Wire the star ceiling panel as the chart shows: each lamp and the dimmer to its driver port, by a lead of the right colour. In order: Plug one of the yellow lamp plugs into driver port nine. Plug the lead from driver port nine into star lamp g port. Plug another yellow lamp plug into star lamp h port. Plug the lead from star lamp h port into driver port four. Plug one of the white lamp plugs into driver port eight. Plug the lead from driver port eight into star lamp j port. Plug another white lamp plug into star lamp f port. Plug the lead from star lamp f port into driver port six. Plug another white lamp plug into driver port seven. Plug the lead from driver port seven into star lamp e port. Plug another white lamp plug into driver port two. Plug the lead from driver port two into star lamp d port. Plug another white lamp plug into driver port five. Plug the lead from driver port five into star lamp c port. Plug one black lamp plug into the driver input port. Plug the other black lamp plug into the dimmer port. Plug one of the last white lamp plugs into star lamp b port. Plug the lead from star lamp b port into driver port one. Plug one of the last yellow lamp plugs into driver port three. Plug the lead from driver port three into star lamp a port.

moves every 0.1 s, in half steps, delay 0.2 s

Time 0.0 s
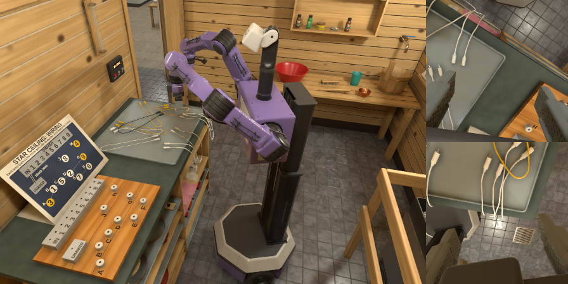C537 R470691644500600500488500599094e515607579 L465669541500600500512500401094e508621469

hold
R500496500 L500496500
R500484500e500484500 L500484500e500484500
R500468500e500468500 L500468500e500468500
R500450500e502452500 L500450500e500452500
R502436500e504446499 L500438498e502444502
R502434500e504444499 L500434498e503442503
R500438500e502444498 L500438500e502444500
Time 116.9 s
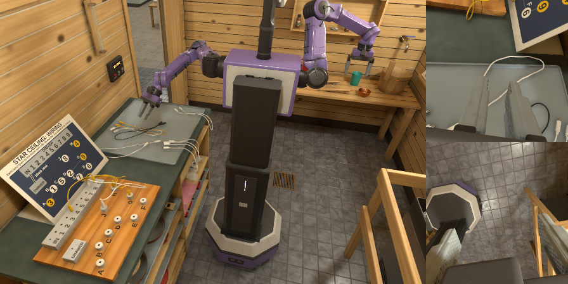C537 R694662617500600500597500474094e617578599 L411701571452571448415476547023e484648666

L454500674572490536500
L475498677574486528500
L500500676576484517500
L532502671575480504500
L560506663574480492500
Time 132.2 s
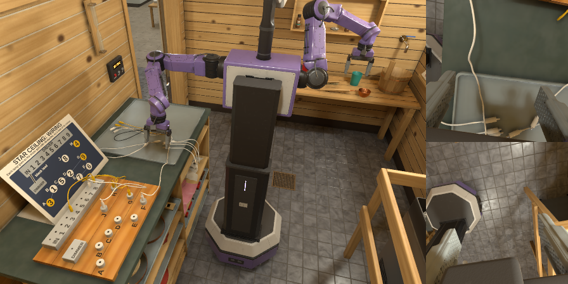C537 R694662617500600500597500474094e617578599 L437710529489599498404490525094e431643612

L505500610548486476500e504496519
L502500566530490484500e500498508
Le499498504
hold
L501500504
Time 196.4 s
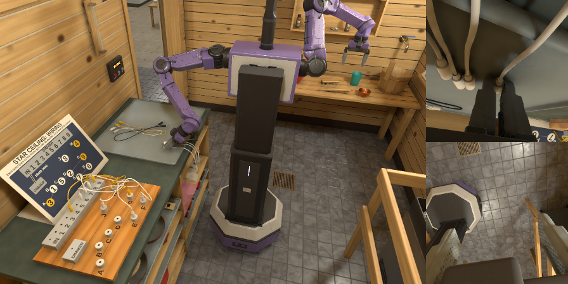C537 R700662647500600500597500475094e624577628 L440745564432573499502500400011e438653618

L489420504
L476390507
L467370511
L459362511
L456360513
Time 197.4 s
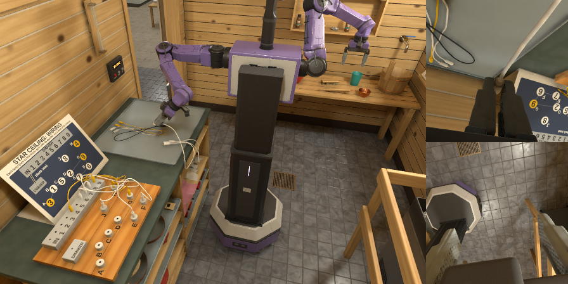C537 R700662647500600500597500475094e624577628 L430705566432573498502499400011e439643642

L496492501
hold
hold
hold
hold
B495500500
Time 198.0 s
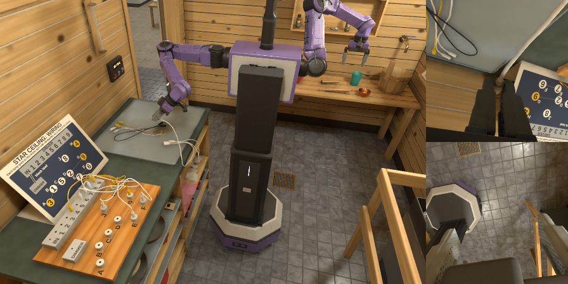C537 R700662647500600500597500475094e624577628 L428700567432573499502500400011e440642645

B486500500
B475500500
B464500500
B454500500
B447500500
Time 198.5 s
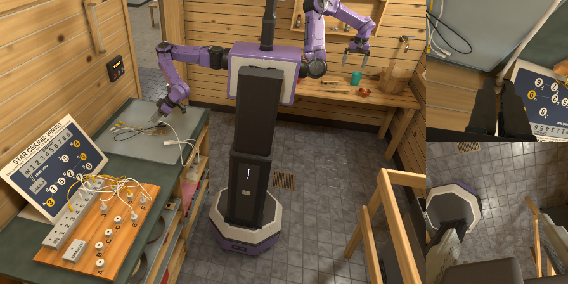C537 R698662638500600500597500475094e622577619 L426700558432573498502499400011e437642636

B441500500
B436500500
B433500500
B432500500
B433500499
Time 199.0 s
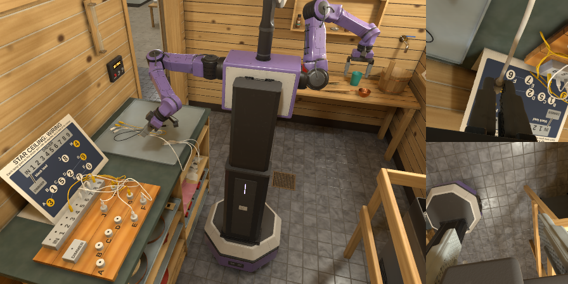C537 R691662610500600500597500475094e616577595 L419700530432573498502500400011e431642612

B436500499
B441500500
B447500500
B455500500
B465500500
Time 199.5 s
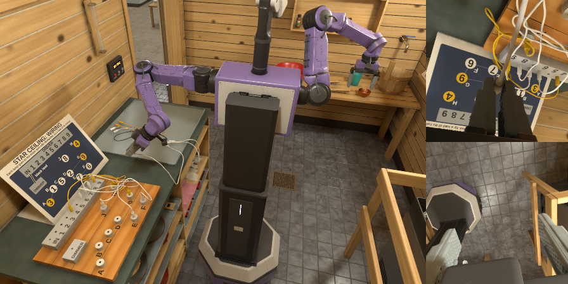C537 R682662573500600500597500475094e606577555 L409701494432573499502500400011e421642573

B475500500
B486500500
hold
hold
hold
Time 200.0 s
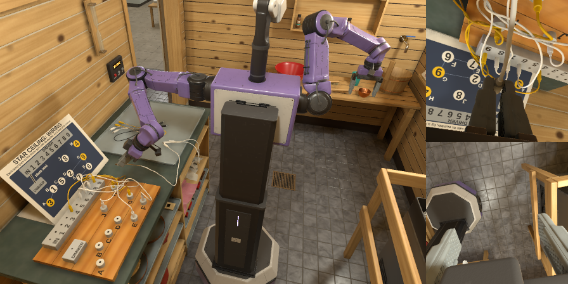C537 R679662562500600500597500475094e603577544 L406701482432573499502500400011e418642562

hold
hold
hold
hold
hold
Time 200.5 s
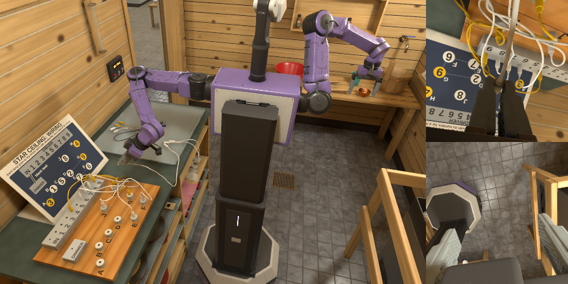C537 R679662562500600500597500475094e603577544 L407701483432573499502500400011e419642562

L497498495492508500500
L491496486482516500500
L479494473467532499500
L471494463455544500500
L469496456445552498500
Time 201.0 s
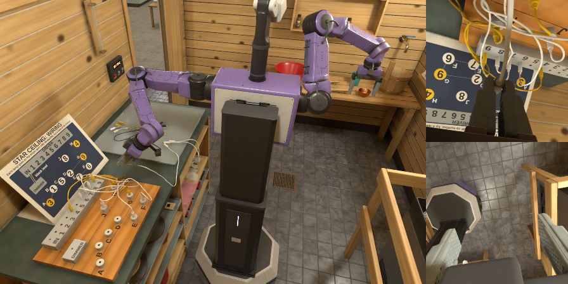C537 R679662563500600500597500475094e603577544 L405700481432573498494491401011e418642561

L467498454441556499500
L466498451439556499500
L466498451439556499500
L466500451439556497500
L465500453439556497500
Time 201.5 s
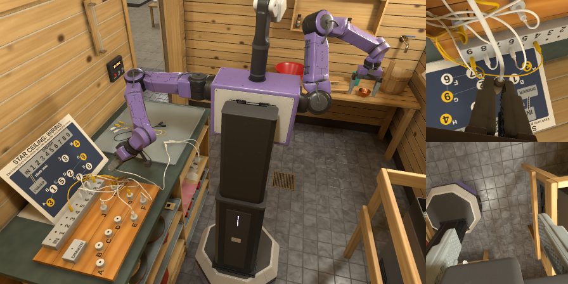C537 R679662563500600500597500475094e603577544 L398700472431572496457455422011e417643554

L465500453439556497500
L466500451439556497500
L466500451439556497500
L466502451438556495500
L465502453438556495500
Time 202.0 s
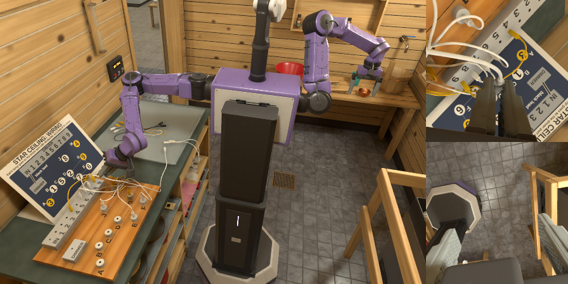C537 R679662563500600500597500475094e603577544 L392700463430571493435433464011e416643549

L465502453438556495500
L465502453438554495500
L466502451438554493500
L465502453438554493500
L468500452438554493500
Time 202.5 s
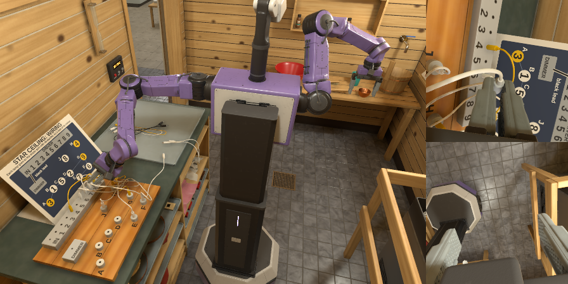C537 R679662563500600500597500475094e603577544 L384700454430571490429433523011e415643541

L467500454438556493500
L465502453438556493500
L466512451439554491500
L466526451439554491500
L467556454439552491500
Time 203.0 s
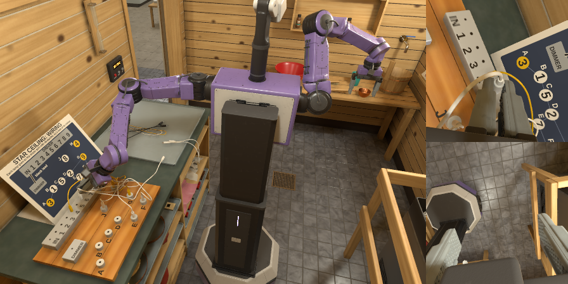C537 R679662563500600500597500475094e603577544 L377701444429569487446459573011e415643533

L469584456441550491500e512534445
L476592468455538492500
L484580478470524496500
L494552490484512499500
hold
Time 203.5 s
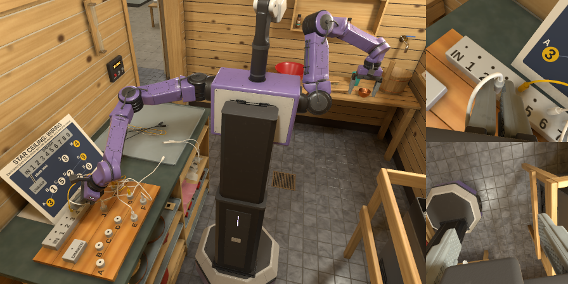C537 R679662563500600500597500475094e603577544 L371714435429569485475495597011e417647523

hold
hold
hold
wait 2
L477510495
L455518492
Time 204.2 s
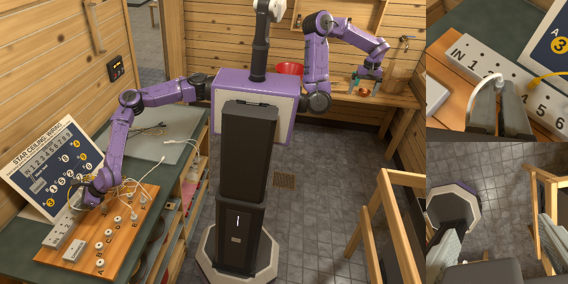C537 R679662563500600500597500475094e603577544 L370719434428568484478500598011e418650520

L441524489
L441526487
L449524489
L457524491
L467520493
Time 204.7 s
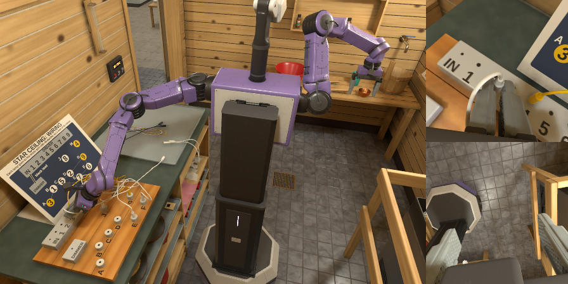C537 R679662563500600500597500475094e603577544 L362722433429568484478500598011e420651516

L475518494
L486518497
L494516499
L498516500
L500514500
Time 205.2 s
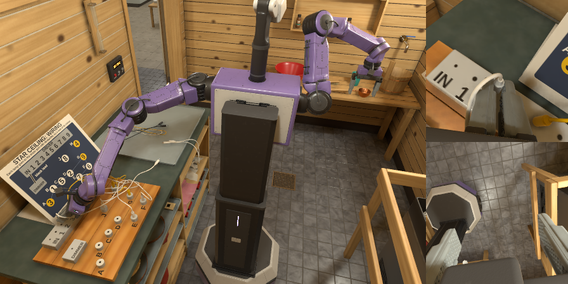C537 R679662563500600500597500475094e603577544 L356727431428568484478500598011e422654511

L500514500500500498500
L500514500
L500518500
L500522500501500496500
L498528500
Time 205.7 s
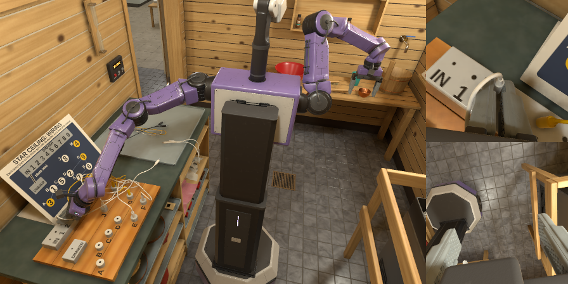C537 R679662563500600500597500475094e603577544 L355729431429568484478500598011e423656510

L498532500503500495500
hold
hold
L498522500
hold
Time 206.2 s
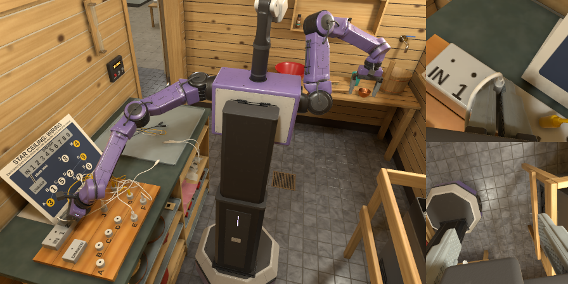C537 R680662563500600500597500475094e603577544 L355731431428568484478500598011e424657508

hold
hold
L500514500501498496500
L500506500
L500502500500500498500
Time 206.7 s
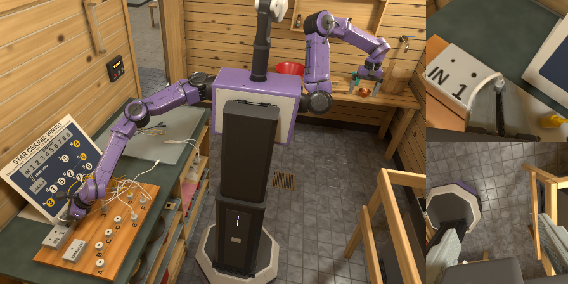C537 R680663563500600500597500475094e603577544 L355731431428568484478500598011e424657508

L500498500
hold
hold
hold
L500500500
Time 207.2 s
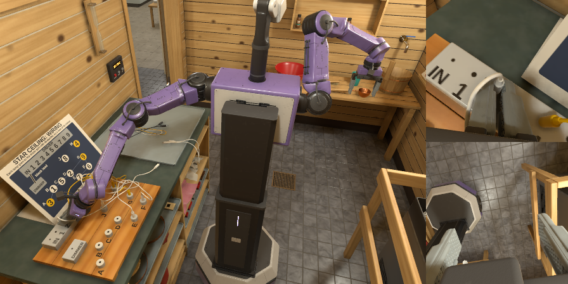C537 R679662563500600500597500475094e603577544 L355731431429569484478500598011e424656509

L500502500500500500510
L500504500500500502506
hold
hold
L502498500
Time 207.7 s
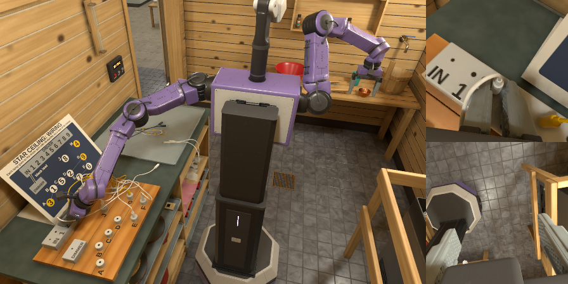C537 R679662563500600500597500475094e603577544 L355732431429568484478500598017e424657509

L516486503
L531470507
L553450512
L566436515500500500507
L568432515
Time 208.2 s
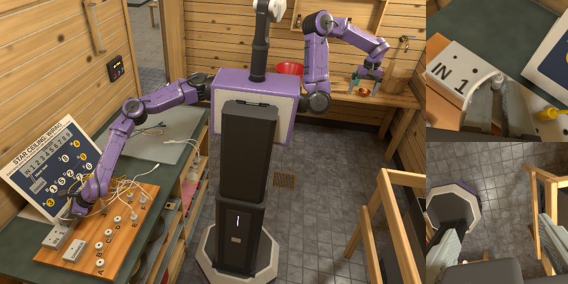C537 R679662563500600500597500475094e603577544 L359728432428568484478500598016e422654513

L563440514
L541460509
hold
L506494501
hold
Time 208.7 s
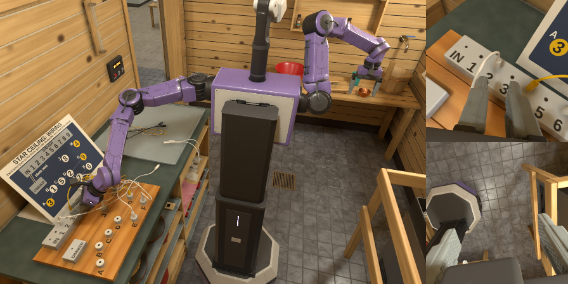C537 R679662563500600500597500475094e603577544 L370718435428568484478500598023e418649520

hold
hold
L507482508503498497500
L513462517507496495500
L528432539515492489500
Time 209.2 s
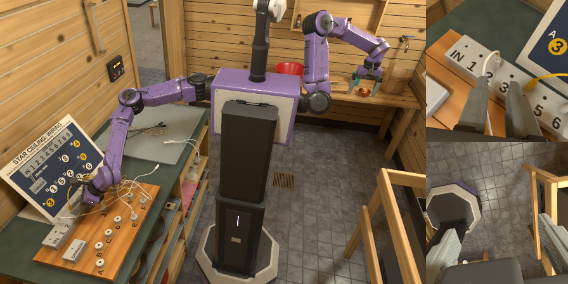C537 R679662563500600500597500475094e603577544 L370717435429568484478500598023e418649521

L544416563522488484500
L560418589532484476500
L574436610539478470500
L585458625543474464500
L590478632543472462500
